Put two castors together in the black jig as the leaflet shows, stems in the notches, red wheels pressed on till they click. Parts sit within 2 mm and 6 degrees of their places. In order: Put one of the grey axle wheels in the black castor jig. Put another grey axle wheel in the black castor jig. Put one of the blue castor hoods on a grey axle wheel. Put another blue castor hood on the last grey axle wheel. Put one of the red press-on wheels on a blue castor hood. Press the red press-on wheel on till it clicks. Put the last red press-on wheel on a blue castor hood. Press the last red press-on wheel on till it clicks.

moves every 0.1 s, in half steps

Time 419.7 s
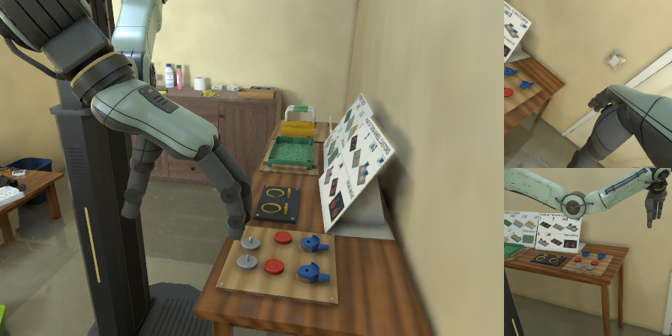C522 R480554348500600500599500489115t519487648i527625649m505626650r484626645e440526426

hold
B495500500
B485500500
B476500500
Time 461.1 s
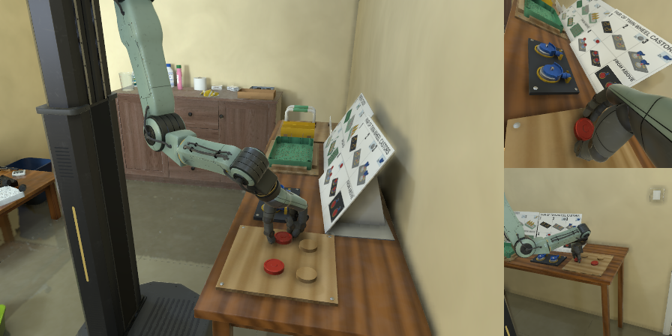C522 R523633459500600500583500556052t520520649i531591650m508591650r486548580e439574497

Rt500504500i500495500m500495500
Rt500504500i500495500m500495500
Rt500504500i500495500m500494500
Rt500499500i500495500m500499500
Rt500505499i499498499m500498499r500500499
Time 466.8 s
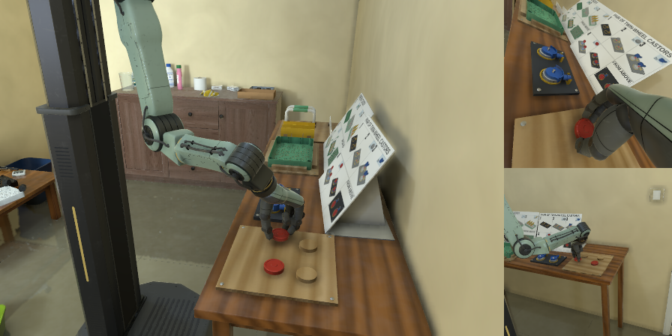C522 R521628458500600500583500556042t520525649i531585650m508587650r486548576e438575498

R502444537i499493498r500500497
R502454569r500501497
R502474593
R504490603r500501497
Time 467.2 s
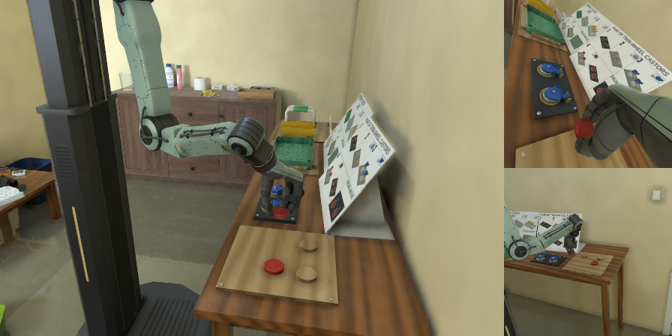C522 R521618472500600499583500556042t520525649i531585650m508587650r486549572e433576505

R503498606
R503500606i499494499r500501497
R502502605
R503502606
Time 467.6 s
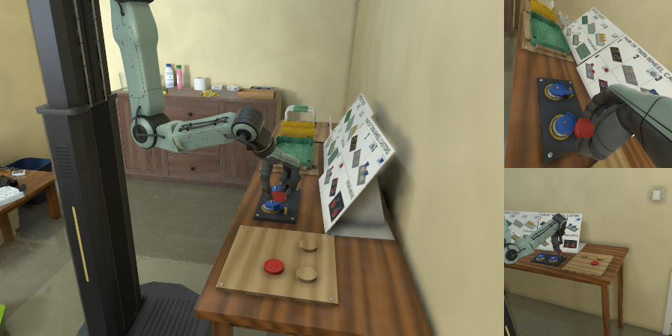C522 R522618492500600499583501556042t520525649i531585650m508587650r486550569e424577513

R503500606m499491497r500502498
R504500603
R502502596
R503504585
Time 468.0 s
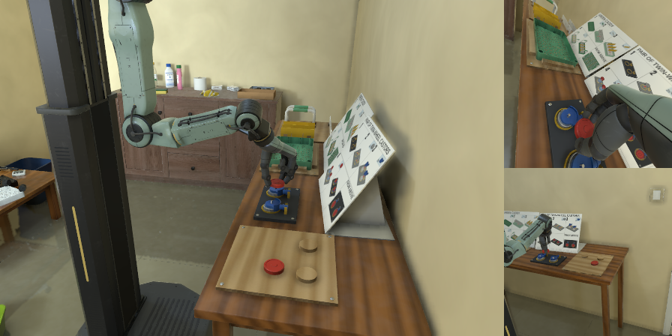C522 R522618518500600499583501556042t520525649i530585650m508587650r486552567e418577516

R501514562
R501524540
R502526520
R500520506
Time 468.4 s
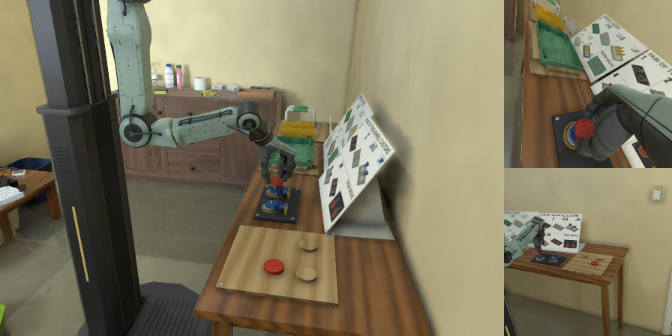C522 R522622528500600499583500556042t520525649i530585650m508587650r486552567e415577516

R500510500
hold
hold
R500502500
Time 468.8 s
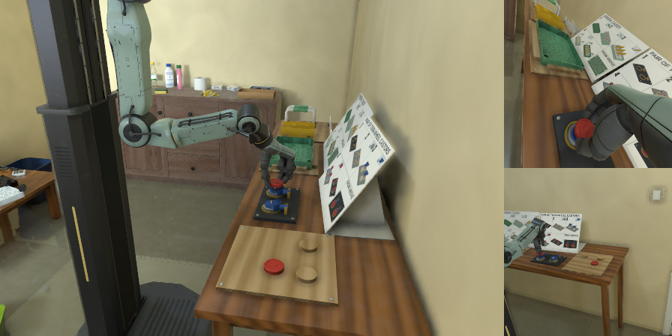C522 R522624528500600500583500556042t520525649i530585650m508587650r486552567e415577516

R500504500t499516497
R500508500
R500510500
hold
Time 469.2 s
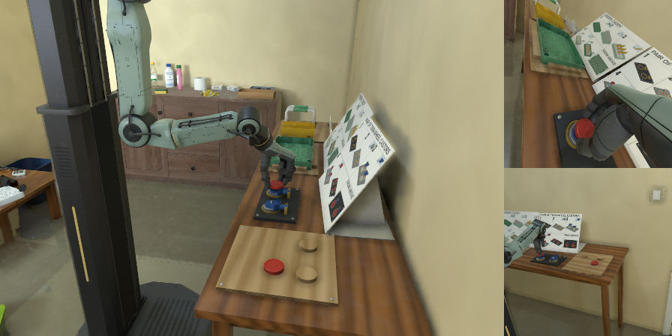C522 R522626528500600500583500556042t519525649i530585650m508587650r486552567e415577516

R500504500
hold
hold
hold
Rt500508499i500497500m500495499
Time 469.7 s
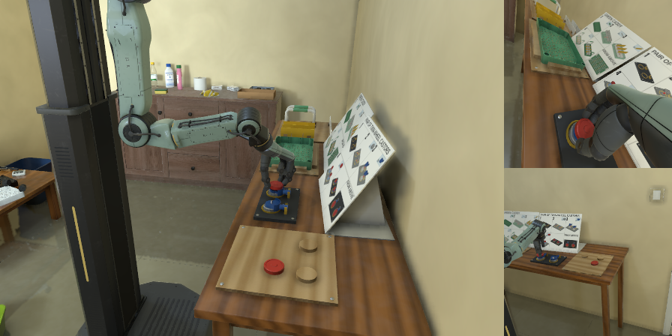C522 R522626528500600500583500556042t519525649i530585650m508587650r486552567e415577516

Rt499500500i500499500m500499500
Rt500499500i500501500m500501500
hold
Rt501500500i500502500m500501500
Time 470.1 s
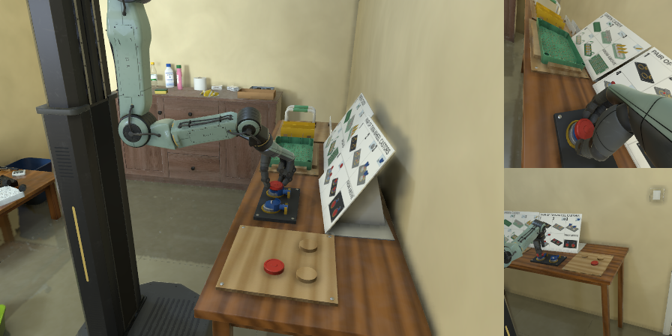C522 R522626528500600500583500556045t519523649i531586650m508588650r486552567e415577516

Rt500499500m500501500
Rt500495500i500505500m500505500r500500501
Rt500492500i500508500m500508500r500498505
Rt500495500m500506500r500496508
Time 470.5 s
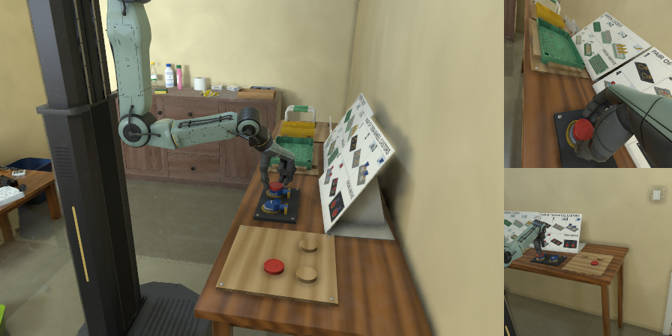C522 R522626528500600500583500556054t519518649i531591650m508593650r486552568e415577516

Rr500497508
Ri500502500r500499507
Rr500500505
hold
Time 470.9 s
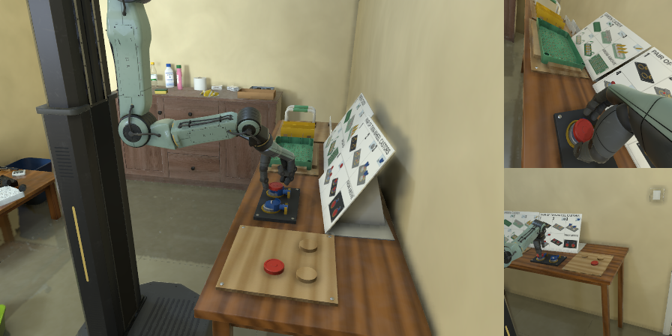C522 R522626528500600500583500556060t519516649i531595650m508596650r486549578e415577516

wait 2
Rr500500501
hold
R500498500
R500496500
R500492500
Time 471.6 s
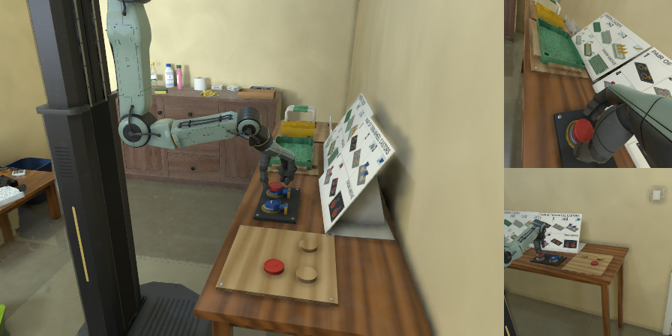C522 R522626528500600500583500556060t519516649i531596650m508596650r486549580e415577516

R504488504
R515484510
R526486516
R533494521
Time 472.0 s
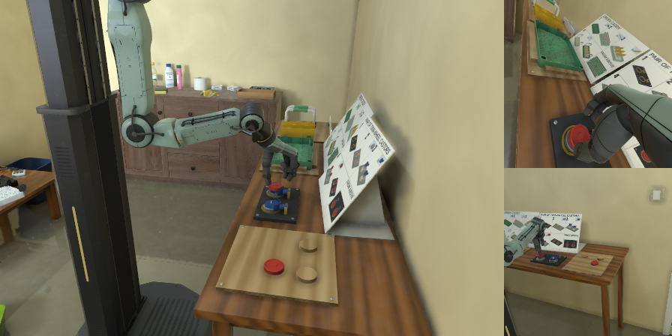C522 R525623531500600500583500556060t519516649i531596650m508596650r486549580e418577516

R529502519
R524506514
R514510509
R506512503
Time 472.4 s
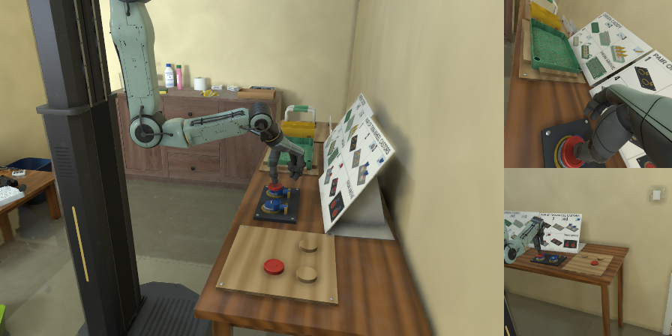C522 R531624534500600500583500556060t519516649i531596650m508596650r486549580e423577515

R500514500
R500518500t500501500
R499524501
R497526500t500502500
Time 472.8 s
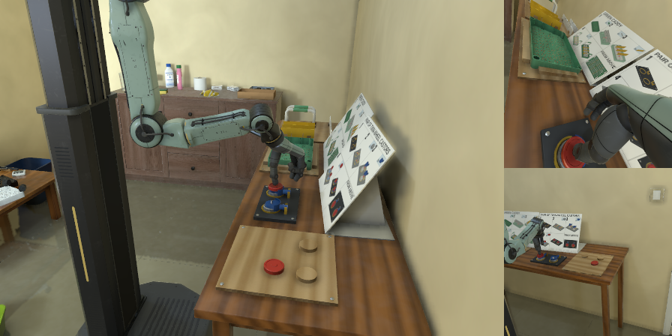C522 R531625534500600500583500556062t519515649i531596650m508596650r486549580e424577515

hold
R497526500t500503500
Rt500503500
Rt500504501
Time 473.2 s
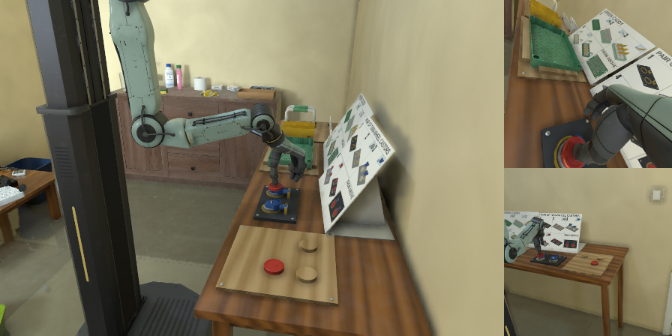C522 R531625534498600499583502555062t520515648i531596650m508596650r486549580e425577515

Rt500504501
R497518500t500505501
R496510498
R496496493
R495476483t500504500
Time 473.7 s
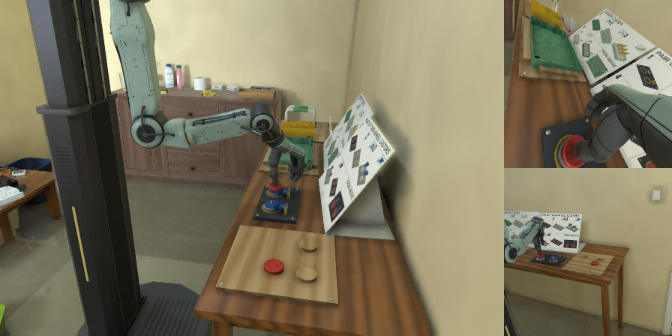C522 R531625533498600499583502556058t520518649i531596650m508596650r486549580e424578515

R493466457t500501500
R487472427t500498500
R485486408t500497500
R486496400
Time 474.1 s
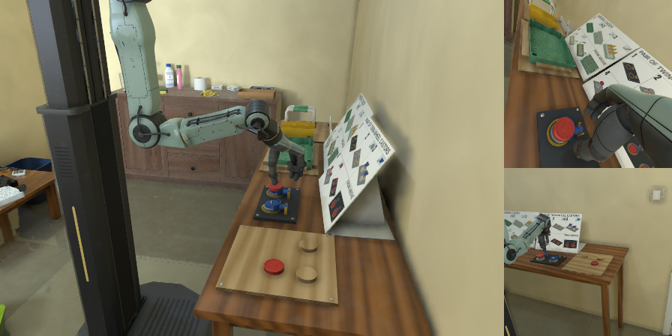C522 R529619522501600500583499556058t520519649i531596650m508596650r486549580e423578515

R487500398
R485502396
R484500398
R487500398
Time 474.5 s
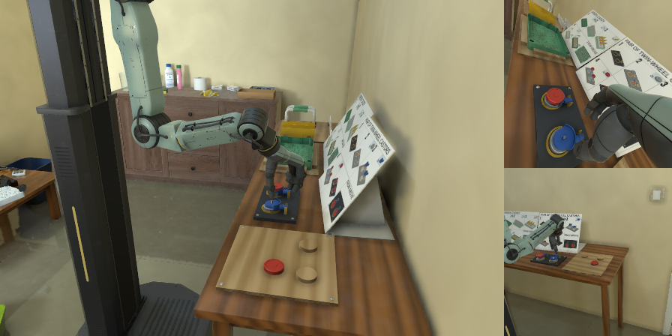C522 R525619496501600501583499556060t520517649i531596650m508596650r486549580e427577512

R487500398
R485500396
R485500396
R485500396
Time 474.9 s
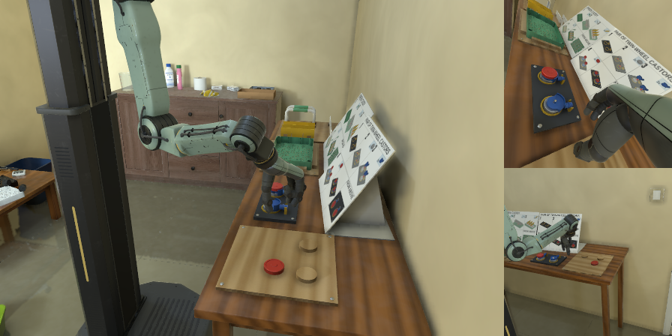C522 R522619473501600501583499556060t520517649i531596650m508596650r486549580e433576505

R487500398
R485500399
R485500399
R487500398
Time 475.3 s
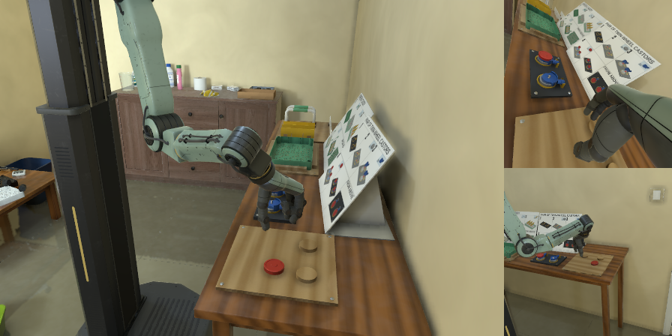C522 R519619450501600501583499556060t520517649i531596650m508596650r486549580e440573493

R486500403
R486500412
R488508432
R493522454
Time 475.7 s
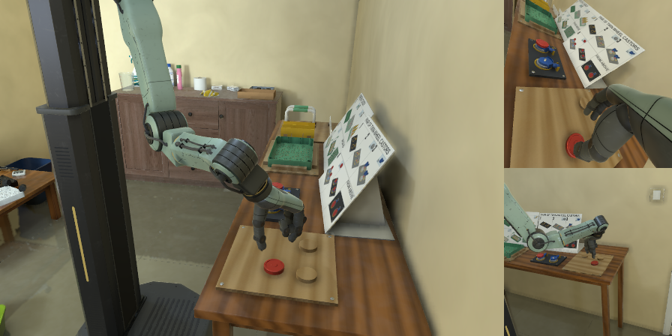C522 R517619432501600501583499556060t520517649i531596650m508596650r486549580e445568480

R498526477
R499522493
R500514500
hold
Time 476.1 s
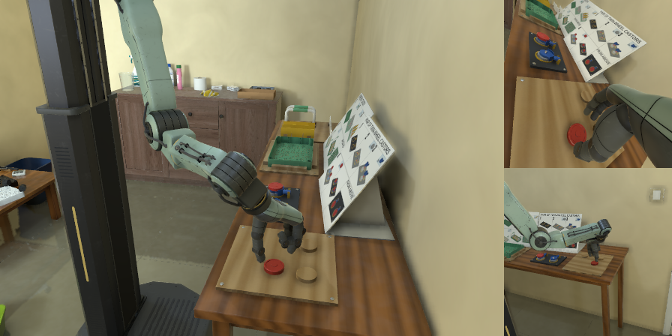C522 R516625428500600500583500556060t520517649i531596650m508596650r486549580e446567478

R500500500
hold
hold
R500506500
R499512501
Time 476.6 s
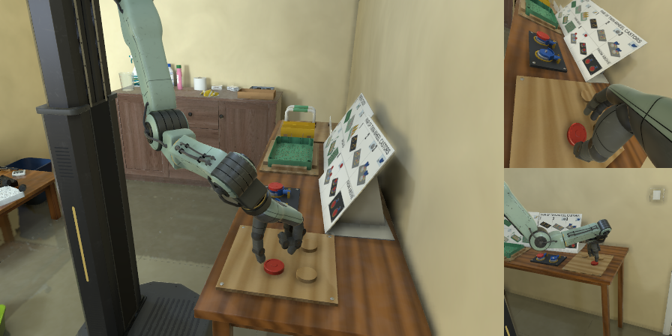C522 R516625428500600500583500556060t520517649i531596650m508596650r486549580e446567478

R499522501
R499530499
R499528499
R499522501t500502500i500498500m501498500
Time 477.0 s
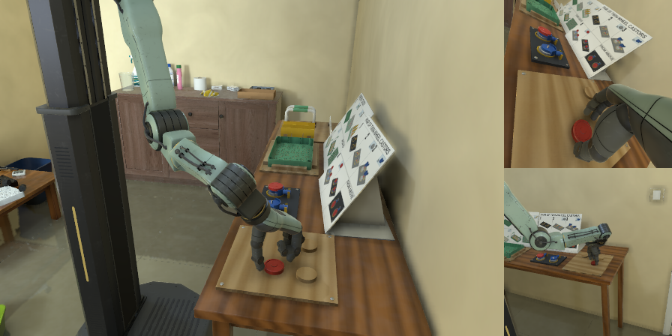C522 R516631428500600500583500556060t520517649i531596650m508596650r486549580e446567478

R499516501t500505500i500495500m501494500
R500508500
R500502500t500505500i500495500m500494500
Rt500504500i500495500m500494500
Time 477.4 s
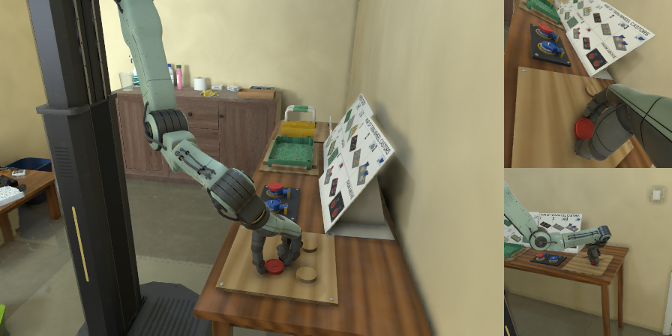C522 R516633428500600500583500556051t520521649i531591650m509590650r486549580e446567478

Rt500504500i500495500m500494500
Rt500500499i500495500m500499500
Ri500495500
Rt500501500i500499500m500498499
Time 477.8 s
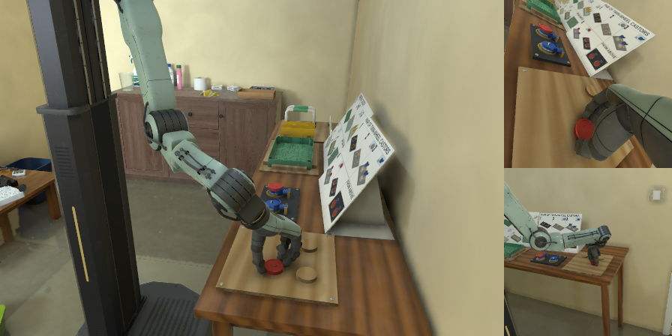C522 R515633428500600500583500556046t520521649i531585650m509588651r486549580e446567478

Rt500508499i500498499m499495498r500500499
R500492500t501515498i499496499m499492498r500500496
R500478500t501519497i499494499m499491498
R500458503t501517497r500500496
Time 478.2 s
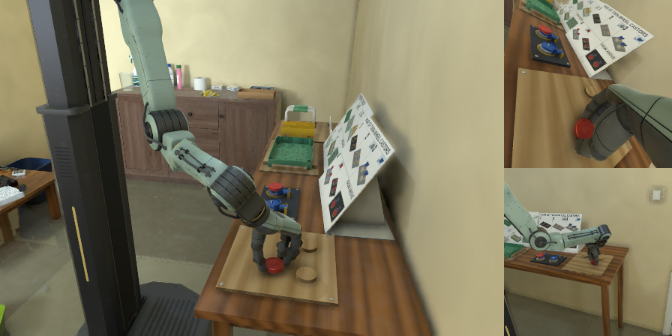C522 R515631428500600500583500556043t520524649i531585650m508586650r486549577e445567478

R501442510i499493498r500500497
R503444541r500500497
R502456575r500501497
R502476599r500501497
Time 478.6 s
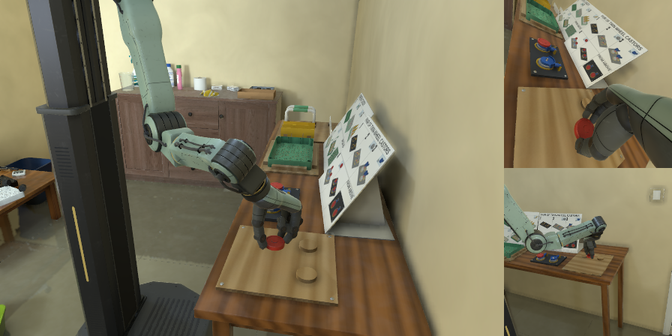C522 R516619436500600500583500556042t520524649i530585649m507586650r486549573e443570485

R503492609
R505500611r500501497
R505502611
R503502609t500515497r500501497
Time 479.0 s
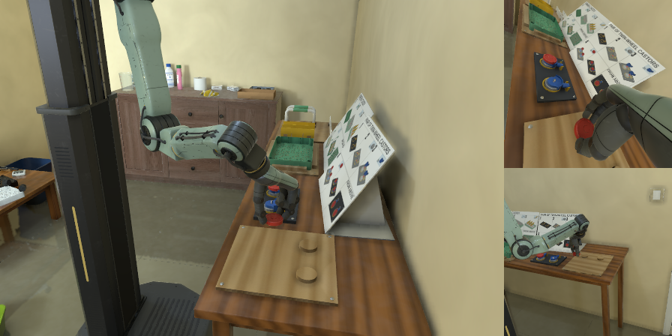C522 R516618458500600499583500556042t520524649i530585649m507586650r486550570e435575501

R503500609
R505500608
R503502606
R504502601
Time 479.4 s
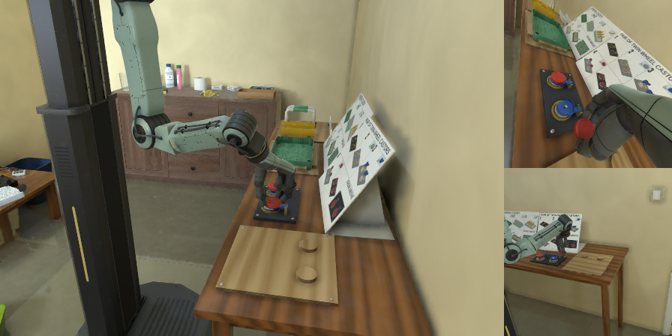C522 R517618485500600499583501556042t519524649i530585649m507586650r486551568e425577512

R504504589
R502514567
R501524545
R501526521
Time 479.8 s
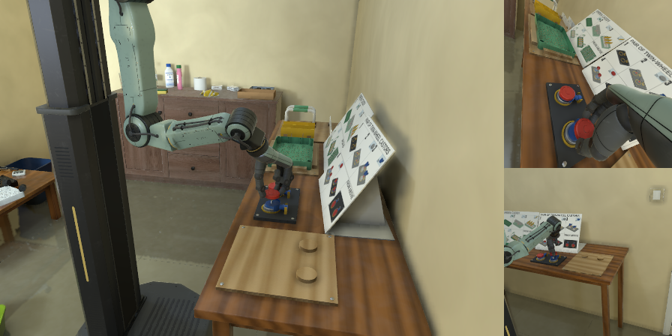C522 R517621501500600499583501556042t519524649i530585649m507586650r486551568e419577516

R500520506
R500510500
hold
hold
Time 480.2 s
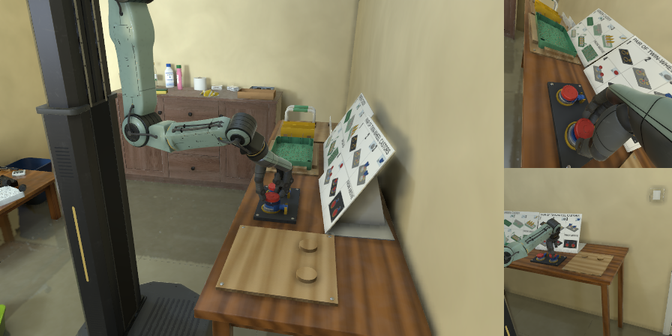C522 R517624502500600500583500556042t519524649i530585649m507586650r486551568e418577517

R500502500
R501506499
R501508499
R501508501i499493499m501491497r500501499
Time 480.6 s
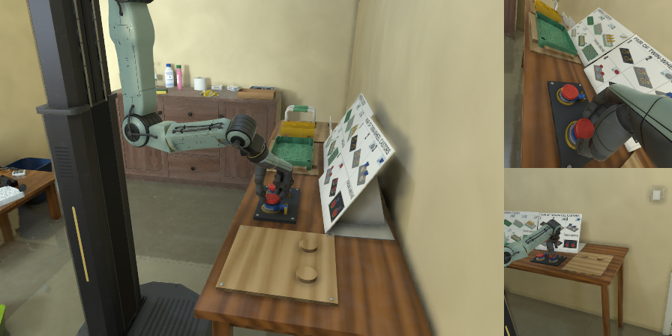C522 R518625501500600500583500556042t519524649i530585649m507586650r486551568e418577517

R501506501
R500504500
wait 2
Rt500512498i500495499m500493498
Rt500504500i500498500m500498500
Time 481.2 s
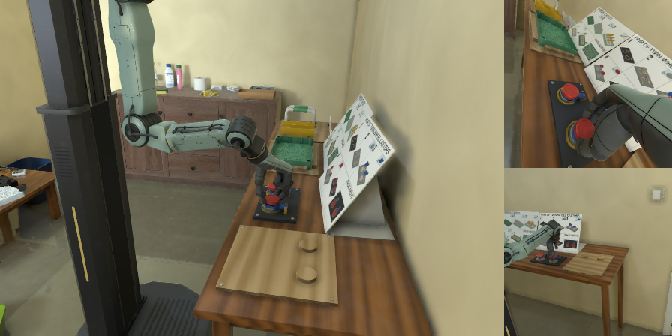C522 R518626502500600500583500556042t519524649i531585650m509586650r486552567e418577517

Rt500499500i500501500m500501500
hold
Ri500501500m500501500
Rt500499500i500501500m500501500
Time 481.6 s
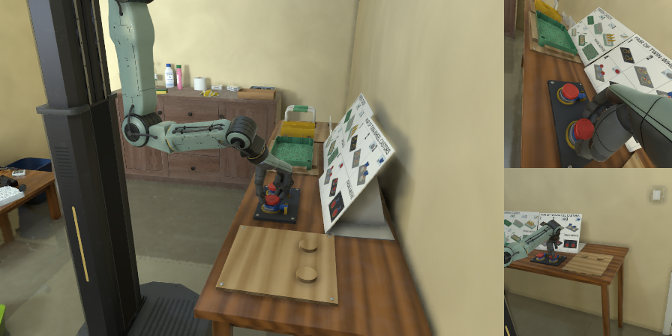C522 R518626502500600500583500556046t519522649i531586650m509588650r486552567e418577517

Rt500497500i500503500m500503500
Rt500493500i500509500m500508500r500499504
Rr500497507
Rt500497500r500497509
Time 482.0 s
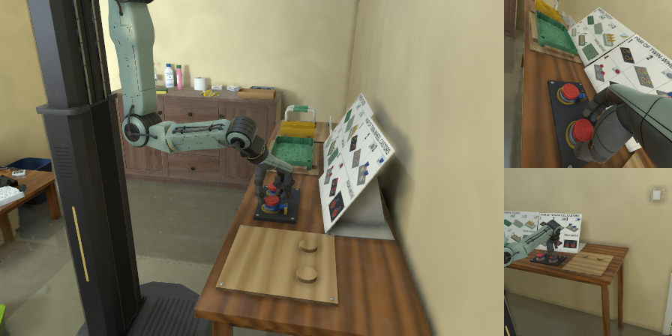C522 R518626502500600500583500556058t519516649i531593650m509594650r486550570e418577517

Rr500498508
Rm500500499
Rt500501500r500500503
Rr500500502
hold
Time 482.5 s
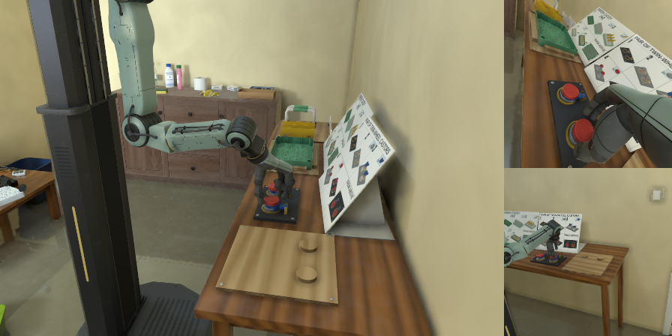C522 R518626502500600500583500556060t519516649i531595650m509595649r486548579e418577517

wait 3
R500498500
R500494500
R501490501
R510486507
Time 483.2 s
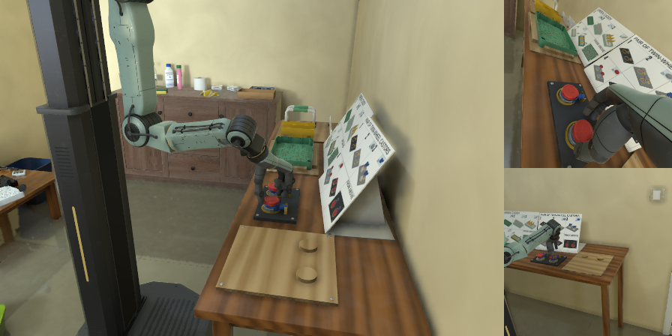C522 R518625502500600500583500556060t519516649i531595650m509596649r486548580e418577517

R519484512
R528490518
R533498521
R528504518
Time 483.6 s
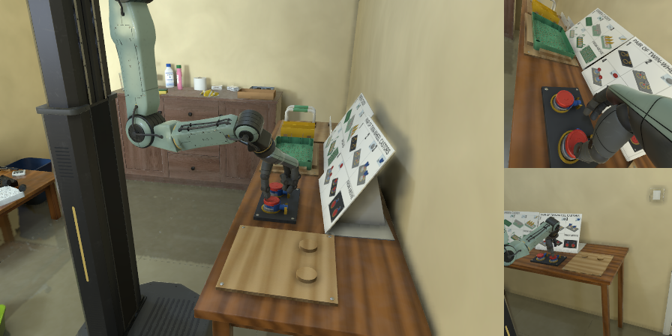C522 R523623505500600500583500556060t519516649i531595650m509596649r486548580e422578515

R518508513
R510512507
R503514500
R499516499
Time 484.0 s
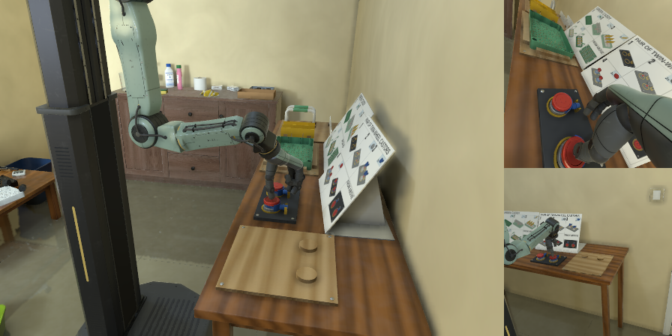C522 R526624507500600500583500556060t520516649i531595650m509596649r486548580e423577514

R497522500
R499524501
R499526501
hold
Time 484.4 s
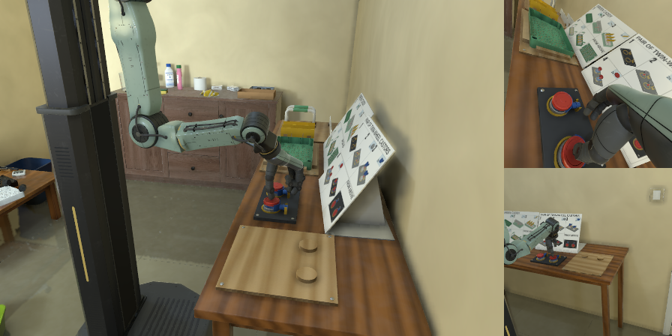C522 R526625507499600499583501555061t520515648i531595650m509596649r486548580e424577514

hold
R497516500t499502500
R496504498t499502501
R494482497t499502501
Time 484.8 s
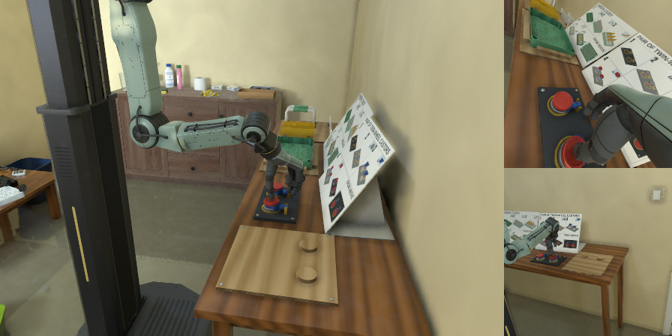C522 R526625507498600499583502556060t520517648i531595650m509596649r486548580e424578514

R492458491
R476442471t501500500
R461442452t500499499
R454456445
